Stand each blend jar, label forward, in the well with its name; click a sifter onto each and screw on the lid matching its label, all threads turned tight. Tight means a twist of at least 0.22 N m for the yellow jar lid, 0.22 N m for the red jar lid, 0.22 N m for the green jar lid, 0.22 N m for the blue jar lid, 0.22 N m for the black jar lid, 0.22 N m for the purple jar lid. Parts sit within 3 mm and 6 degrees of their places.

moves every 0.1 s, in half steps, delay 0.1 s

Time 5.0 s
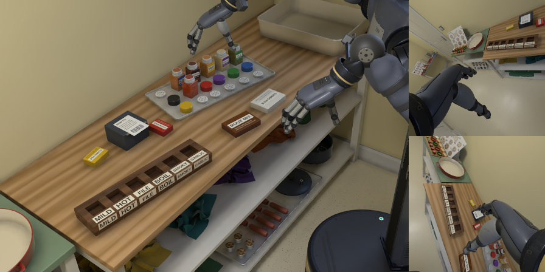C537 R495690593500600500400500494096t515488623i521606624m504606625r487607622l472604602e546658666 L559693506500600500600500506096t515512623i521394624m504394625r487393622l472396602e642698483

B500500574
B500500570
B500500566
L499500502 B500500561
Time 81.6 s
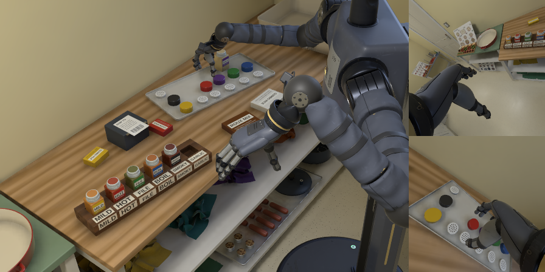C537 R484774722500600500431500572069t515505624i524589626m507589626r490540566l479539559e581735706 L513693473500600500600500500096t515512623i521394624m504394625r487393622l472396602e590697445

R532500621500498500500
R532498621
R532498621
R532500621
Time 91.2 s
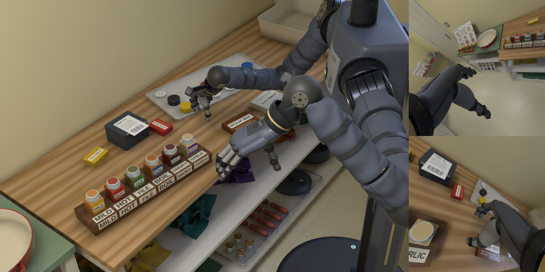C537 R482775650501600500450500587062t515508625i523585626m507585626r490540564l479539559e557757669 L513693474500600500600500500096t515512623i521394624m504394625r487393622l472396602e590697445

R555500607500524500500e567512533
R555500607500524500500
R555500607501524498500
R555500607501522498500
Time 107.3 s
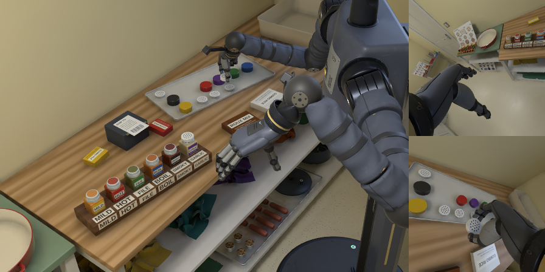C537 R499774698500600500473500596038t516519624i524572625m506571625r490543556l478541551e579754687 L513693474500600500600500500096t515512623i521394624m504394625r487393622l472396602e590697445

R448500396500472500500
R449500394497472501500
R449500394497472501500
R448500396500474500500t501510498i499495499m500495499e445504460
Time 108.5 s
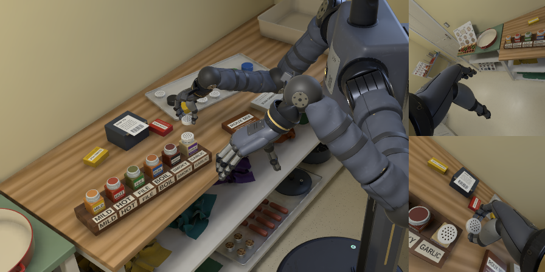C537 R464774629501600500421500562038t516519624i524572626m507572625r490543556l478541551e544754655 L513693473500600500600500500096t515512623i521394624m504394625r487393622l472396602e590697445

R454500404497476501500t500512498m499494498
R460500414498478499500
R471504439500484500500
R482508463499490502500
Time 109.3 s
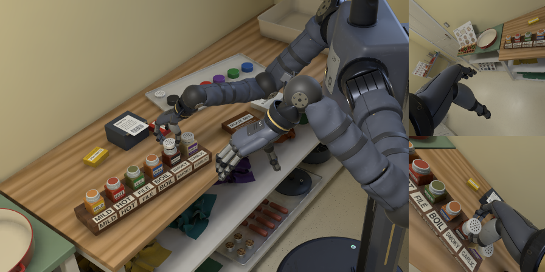C537 R452776605500600500410500544038t515518624i524572626m506571625r490543556l478541551e536750643 L513693474500600500600500500096t515512623i521394624m504394625r487393622l472396602e590697445

hold
R500500500
hold
hold
R499506502497500501500
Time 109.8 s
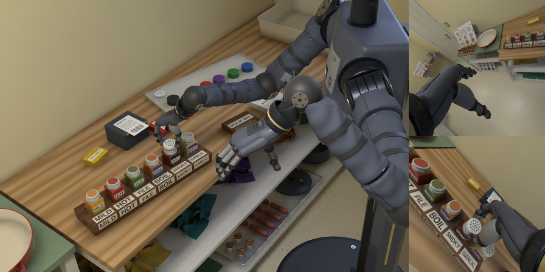C537 R452777605500600500410500544038t515518624i524572626m506571625r490543556l478541551e536750643 L513693473500600500600500500096t515512623i521394624m504394625r487393622l472396602e590697445

R499512504496500501500
R499516504496500501500
R499518502
R500514500
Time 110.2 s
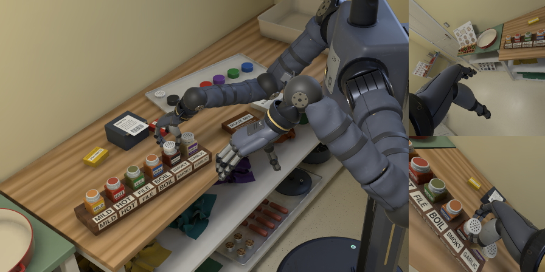C537 R452780606499600497410500544038t515518624i524572626m506571625r490543556l478541551e538751644 L513693473500600500600500500096t515512623i521394624m504394625r487393622l472396602e590697445

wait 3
R500502500t500505500i500498500m500498500
R500504500t501500500i500500501m500499500
Rt500499500i500502500m500502500
R500502500t500497500i500503500m500503500
R500498500t500496500i500504499m500504500
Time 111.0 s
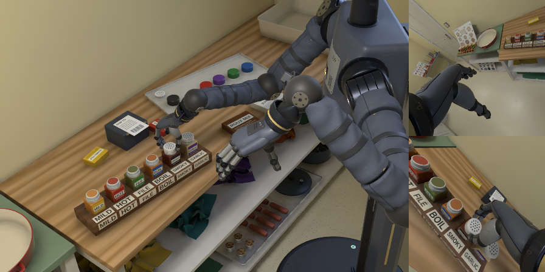C537 R452781606499600497410500544041t515517625i524573626m506572625r490543556l478541551e538751644 L513693473500600500600500500096t515512623i521394624m504394625r487393622l472396602e590697445

R500494500t500493500i500509500m500509500r500499502l500499501
R501486503t500493500i500510500m500510500r500500504l501497503
R504478508r500499504l500498505
R509470526500506500500t500498500r500497505
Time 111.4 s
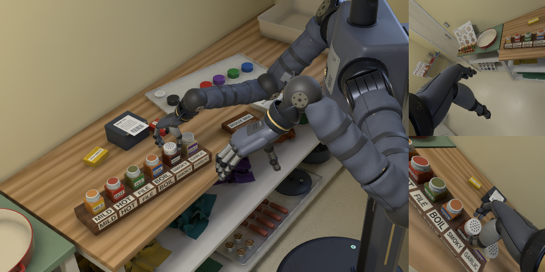C537 R452779606499600497410500544058t515510625i524583626m506582625r490543559l479539553e538751644 L513693473500600500600500500096t515512623i521394624m504394625r487393622l472396602e590697445

R517470545500512500500r500497504l500500502e505502531
R531482570500518500500m501501500r500499504l501500502e514504555
R539494592500522500500r500500502e528510565
R541498605501524498500r500500502l501500502e537512564
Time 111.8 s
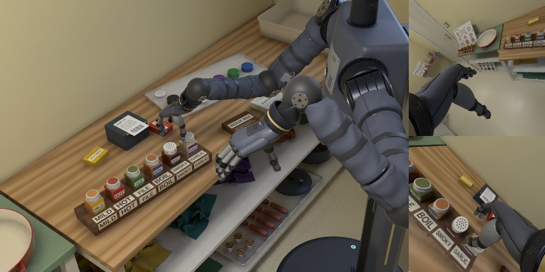C537 R457774618498600498415500553061t515508625i524585626m506584625r490540564l479539557e541752655 L513693473500600500600500500096t515512623i521394624m504394625r487393622l472396602e590697445

R544500608501526498500r500500502l500500502e542512561
R545500606501526498500
R545502606503526499500
R544500608503526499500l500500501
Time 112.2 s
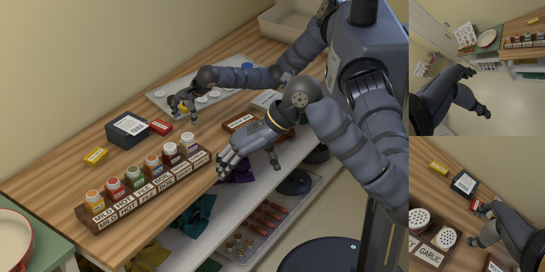C537 R467774641499600498427500568061t515508625i524585626m507585625r490540566l479539559e551755667 L513693473500600500600500500096t515512623i521394624m504394625r487393622l472396602e590697445

R544500608501526498500
R544500608501526498500
R544500608502528501500e547492552
R544500608502528501500e547490552
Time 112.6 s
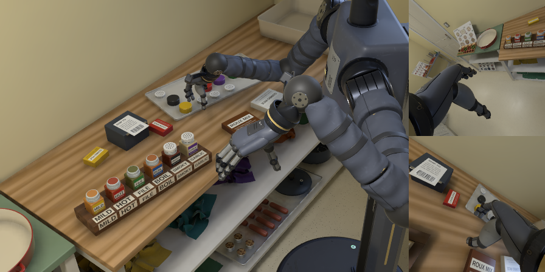C537 R477774665499600499442500582061t515508625i524585626m507585625r490540566l478539559e562754679 L513693474500600500600500500096t515512623i521394624m504394625r487393622l472396602e590697445

R544500608501526498500e547488546
R545500606501526498500e546488541
R545500606501526498500
R544504608501526498500
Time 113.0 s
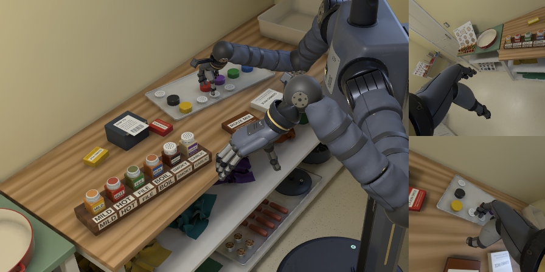C537 R487774689499600499460500592061t515508625i524585626m507585625r490540566l478539560e573752688 L513693473500600500600500500096t515512623i521394624m504394625r487393622l472396602e590697445

R544508608503526499500
R544524608503526499500
R545544606501526498500
R541564598500526500500e537496509
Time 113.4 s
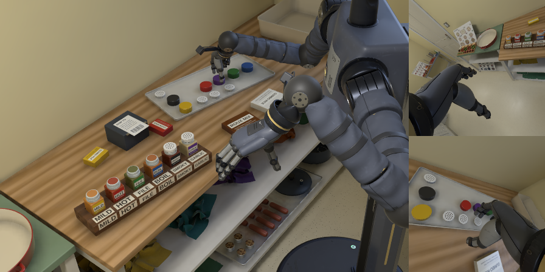C537 R496776710500600500477500597061t515508625i524585626m507585625r490540566l478539560e580750692 L513693473500600500600500500096t515512623i521394624m504394625r487393622l472396602e590697445

R536574587502522501500e530498505
R527572563502516501500
R515562538502510501500
R507540517
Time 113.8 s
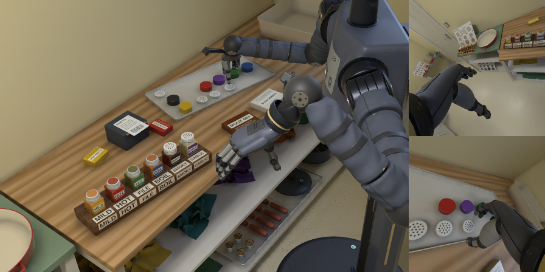C537 R505793729500600499494501600061t515508625i524585626m507585625r490540566l478539560e587750692 L513693474500600500600500500096t515512623i521394624m504394625r487393622l472396602e590697445

R503520503
hold
hold
hold
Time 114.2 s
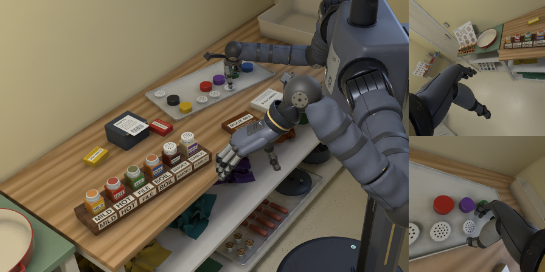C537 R505797731500600500495500600061t515508625i524585626m507585625r490540566l478539560e587751692 L513693473500600500600500500096t515512623i521394624m504394625r487393622l472396602e590697445

hold
hold
R498508499501502498500t500504500i500496500m500495500
R497518501
R499528502t500504500i500496500m500495500
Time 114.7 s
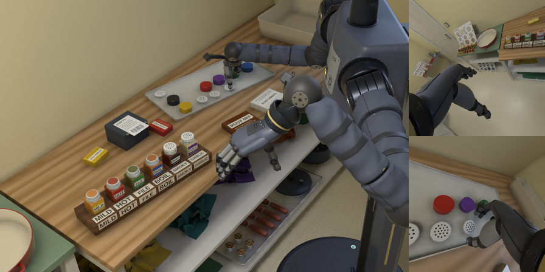C537 R505799731500600500496500600055t515511625i524582626m507581625r490540566l478539560e586751691 L513693473500600500600500500096t515512623i521394624m504394625r487393622l472396602e590697445

R500530500t500504500i500495500m500495500
R500524500t500504500i500495500m500495500
R500516500t500504500i500494500m500495500
R500508500t500504500i500494500m500495500
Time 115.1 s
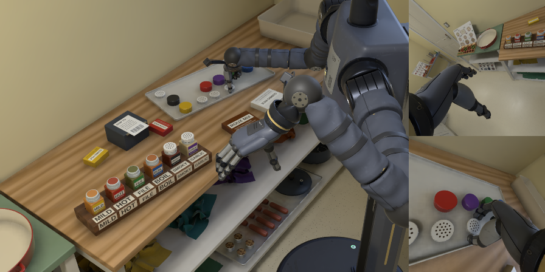C537 R505804731501600500495500600045t515515625i524576626m507575625r490540566l478539560e586752690 L513693474500600500600500500096t515512623i521394624m504394625r487393622l472396602e590697445

Rt500504500i500494500m500495500
R500502500498500499500t500505500i500494500m500495500
Rt500500499i500494500m500495500
Rt500503499i499497499m500499499
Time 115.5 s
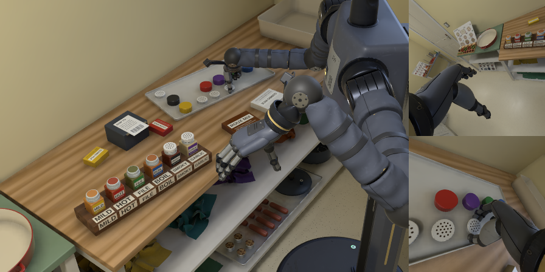C537 R505804731500600500495500600039t515516625i524571626m507571626r490540566l478539560e586752690 L513693473500600500600500500096t515512623i521394624m504394625r487393622l472396602e590697445

Rt500508499i499496499m500498499r500500499l501500499
Rt501514499i499496499m500497499r500500497l501500497
Rt501514498i499495499m499495499
Ri499493499m499494499r500500497l501500497
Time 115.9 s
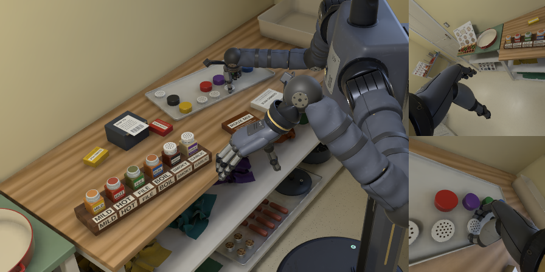C537 R505804731500600500495500600037t515518624i524570626m506571625r490540564l479539557e586752690 L513693473500600500600500500096t515512623i521394624m504394625r487393622l472396602e590697445

Rm500493498r500500497l501501497
Rr500500497
Rm500494498r500500497l500500498
Rr500500497l500500498
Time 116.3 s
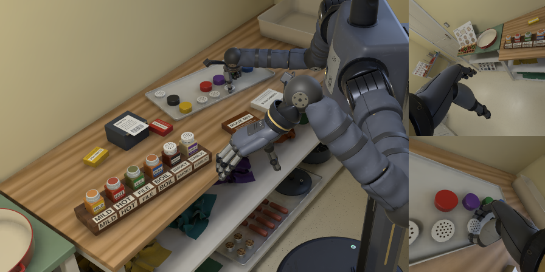C537 R505804731500600500495500600037t515518624i524570626m506570625r490540560l479540554e586752690 L513693473500600500600500500096t515512623i521394624m504394625r487393622l472396602e590697445

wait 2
Rr500501498l500501499
R501500498
R498494493
R491478482500496500500r499501499l500501499
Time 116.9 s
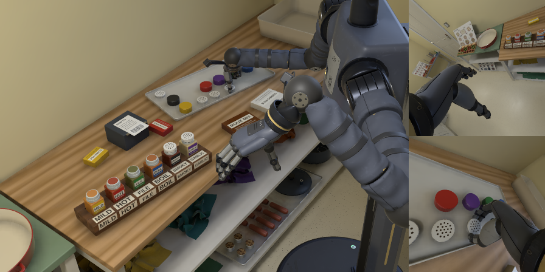C537 R505804730501600500495500600037t515518624i524570626m506570625r491541557l479540552e586752690 L513693473500600500600500500096t515512623i521394624m504394625r487393622l472396602e590697445

R479450460500490500500
R468426436500484500500e487492507
R458410414500480500500r500502499e473492506
R454408400500476500500
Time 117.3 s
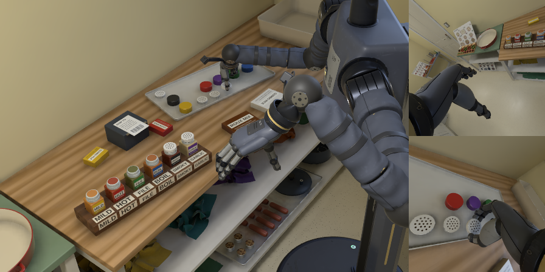C537 R499792720500600500486500599037t515518624i524570626m506570625r490542556l478541551e583751690 L513693474500600500600500500096t515512623i521394624m504394625r487393622l472396602e590697445

R451416395500474500500
R450432392498474499500
R448458392498476499500
R449482394500476500500
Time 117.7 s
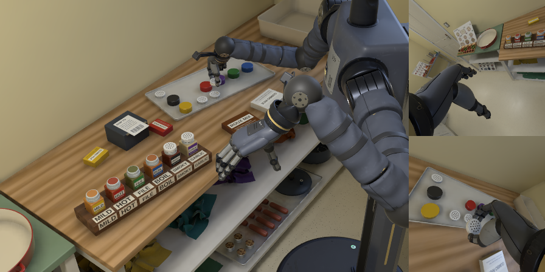C537 R488775696500600500468500595037t515518624i524570626m506570625r490543556l478541551e570752686 L513693473500600500600500500096t515512623i521394624m504394625r487393622l472396602e590697445

R449494394500474500500e448506465
R449498394498474499500e449504461
R450500392498476499500e449504455
R452502393497476501500
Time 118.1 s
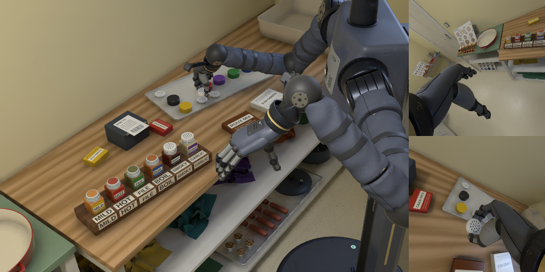C537 R477774673501600500451500587037t515518624i524570626m506570625r490543556l478541551e558753677 L513693474500600500600500500096t515512623i521394624m504394625r487393622l472396602e590697445

R451500395499474502500
R449500394500474500500
R449500394500476500500
R451500395497476501500
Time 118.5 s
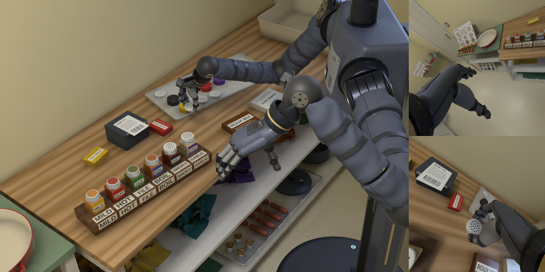C537 R466774650501600501435500576037t515518624i524570626m506570625r490543556l478541551e547753665 L513693473500600500600500500096t515512623i521394624m504394625r487393622l472396602e590697445

R451500395497474501500
R451500395499474502500e453482443
R451500395499476502500e453476443
R451500395500476500500
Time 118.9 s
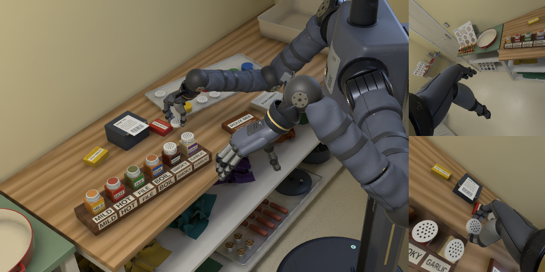C537 R454774626500600500422500562037t515518624i524570626m506570625r490543556l478541551e537749652 L513693473500600500600500500096t515512623i521394624m504394625r487393622l472396602e590697445

R452498393500474500500
R451498395497476501500
R454500404497478501500
R463502417499480502500e466460456
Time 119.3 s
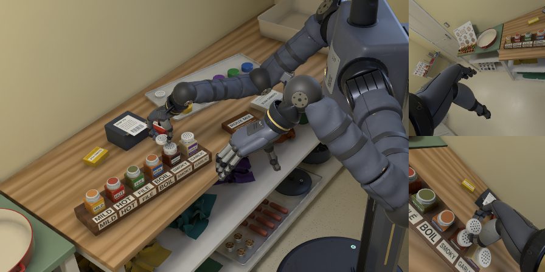C537 R443774603501600500412501547037t515518624i524570626m506570625r490543556l478541551e528742637 L513693473500600500600500500096t515512623i521394624m504394625r487393622l472396602e590697445

R474504444499486502500e470464480
R484508470497492501500e481476494
R493514487e491488501
R499514497e496496505
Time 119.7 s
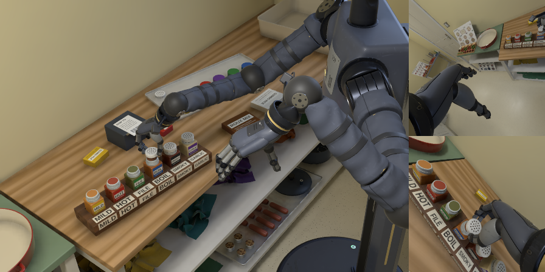C537 R438775592500600500408500538037t515518624i524570626m506570625r490543556l478541551e523736634 L513693473500600500600500500096t515512623i521394624m504394625r487393622l472396602e590697445

R499508502500500500500
hold
hold
hold
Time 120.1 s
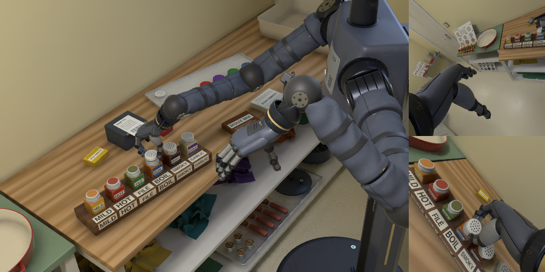C537 R438777592500600500408500538037t515518624i524570626m506570625r490543556l478541551e523736634 L513693473500600500600500500096t515512623i521394624m504394625r487393622l472396602e590697445

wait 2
R501506503499500502500
R501512504
R501516504499500502500
R501518503
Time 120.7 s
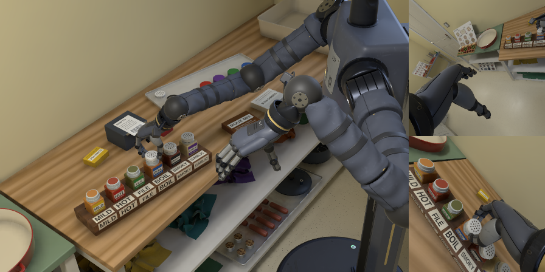C537 R438778592499600500408499538037t515518624i524570626m506570625r490543556l478541551e524737635 L513693473500600500600500500096t515512623i521394624m504394625r487393622l472396602e590697445

R502514501
Rt500512498i499493498
hold
hold
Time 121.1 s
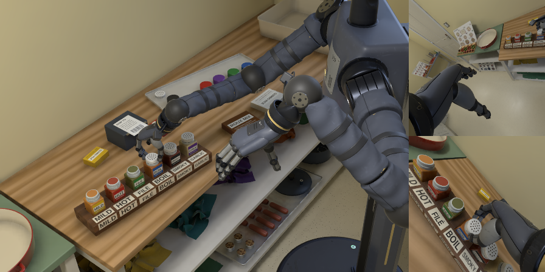C537 R438780592499600500408499538037t515518624i524570626m506570625r490543556l478541551e524737635 L513693473500600500600500500096t515512623i521394624m504394625r487393622l472396602e590697445

R500502500t500506499i500496499m500497499
R500504500t501500500i500500501m500499500
Rt500498500i500502500m500501500
R502500501t500497500i500503500m500503500
Rt500497500i500504500m500504500
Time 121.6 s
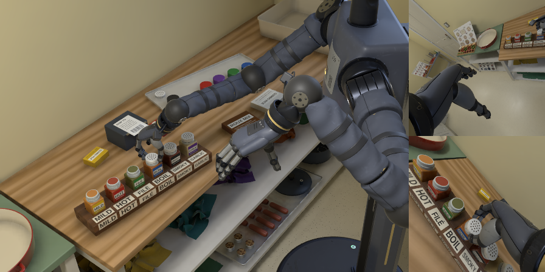C537 R438781592499600500408499538040t515516624i524571626m506572625r490543556l478541551e524737635 L513693473500600500600500500096t515512623i521394624m504394625r487393622l472396602e590697445

R499494502t500493500i500511500m500510500r500499502l500499501
R499484502t500492500i500513500m500512500r500497503l501497503
R501476503t500495500i500509499m500509500r500499505l500498505
R506472514500506500500r500499503
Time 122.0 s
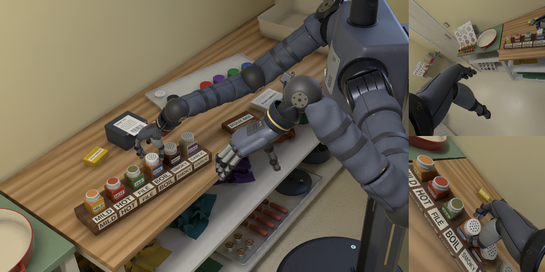C537 R438778593499600500408499538059t515509624i524583626m506583625r490541558l479539553e524737635 L513693473500600500600500500096t515512623i521394624m504394625r487393622l472396602e590697445

R513470533500510500500r500500502l500500502
R523482562500518500500t500501500r500501504l500501503
R534494586500526500500r500500504
R541500603501532498500r500500503e525524567
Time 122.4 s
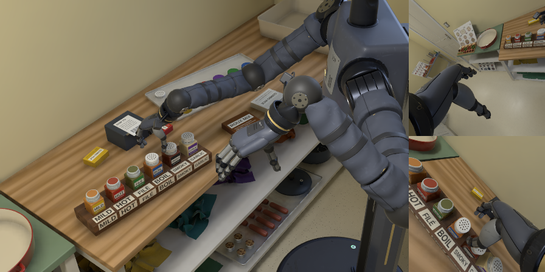C537 R442774602498600500412499548061t515508624i524585625m506585625r490541563l478539557e527741644 L513693473500600500600500500096t515512623i521394624m504394625r487393622l472396602e590697445

R543500610501534498500l501500501
R543500612500534500500r500499501
R543502610501534498500
R545500612501536498500r500499501l500499501
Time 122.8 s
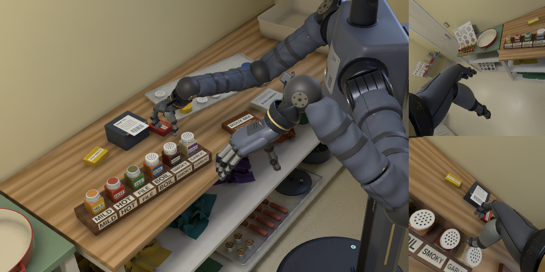C537 R451774626498600500427499568061t515509624i524585625m506585625r490541565l479540559e535746658 L513693473500600500600500500096t515512623i521394624m504394625r487393622l472396602e590697445

R545500612501536498500e535510561
R545502612501534498500e536506559
R543500612501534498500e537504556
R543500610501534498500e538502552
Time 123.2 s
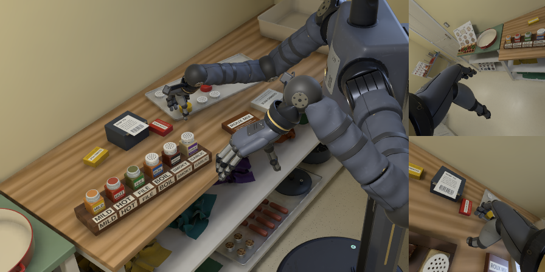C537 R462774651499600500448500585061t515509624i524585625m506585625r490540566l478539559e543747671 L513693473500600500600500500096t515512623i521394624m504394625r487393622l472396602e590697445

R543500610500534500500e539500550
R543500612500536500500e540498548
R545500612501536498500e538496545
R545502612501534498500e537494543
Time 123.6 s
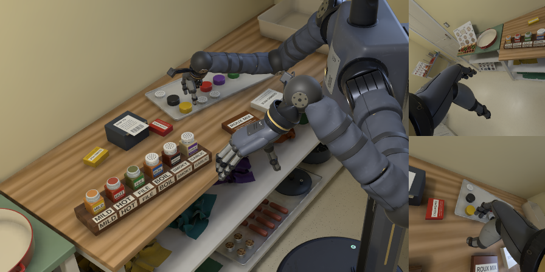C537 R472774675499600500472500596061t515509624i524585625m506585625r490540566l478539560e552747682 L513693473500600500600500500096t515512623i521394624m504394625r487393622l472396602e590697445

R543506610501534498500e538492541
R543522610501534498500
R543540610500534500500
R541562605500532500500
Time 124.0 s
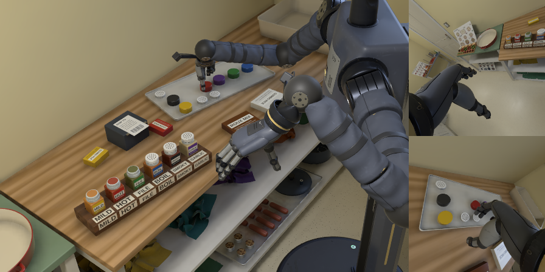C537 R482777699500600500498500600061t515509624i524585625m506585625r490540566l478539560e561746689 L513693473500600500600500500096t515512623i521394624m504394625r487393622l472396602e590697445

R536576593502530501500
R527576567502522501500
R519564541502512501500
R509542519503506499500
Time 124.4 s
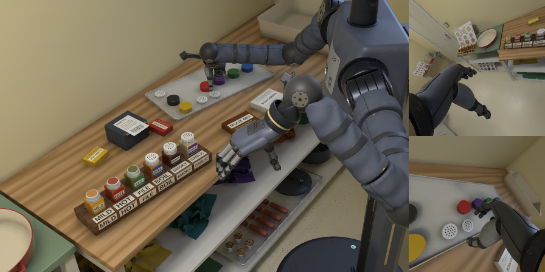C537 R489793717500600499517501598061t515509624i524585625m506585625r490540566l478539560e566748690 L513693474500600500600500500096t515512623i521394624m504394625r487393622l472396602e590697445

R503520505
R498506499500500500500
hold
R500500500
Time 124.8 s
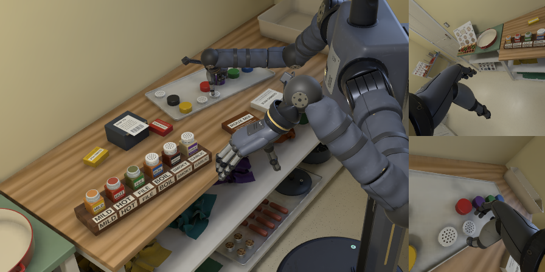C537 R490797719500600500519500598061t515509624i524585625m506585625r490540566l478539560e566748689 L513693473500600500600500500096t515512623i521394624m504394625r487393622l472396602e590697445

hold
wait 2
R500508500t500505500i500494500m500495500e499496504
R500518500
R500526500t500505500i500494500m500495500
